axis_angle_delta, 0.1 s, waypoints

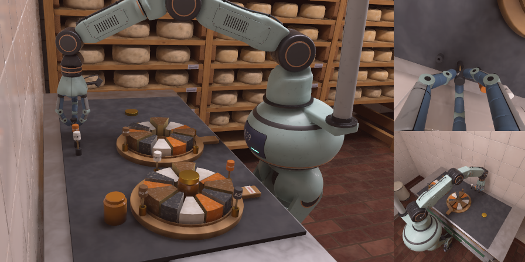R 641 -151 879, 0 0 -100, 15 99 0, 16, tips 0 -15 147, 14 8 147, -15 9 147. Base. Camera 699 1046 1359, -34 -85 -39, -94 34 8

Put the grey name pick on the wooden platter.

position: -0.4 0.3 2.7; rotation: 0.09 0.85 -0.52 1.0; gripper: 0.0; thumb: 0.0 1.3 -0.7; index: -1.6 -0.9 -1.0; middle: 1.7 -1.0 -1.1
base: 0.0 0.0 0.0
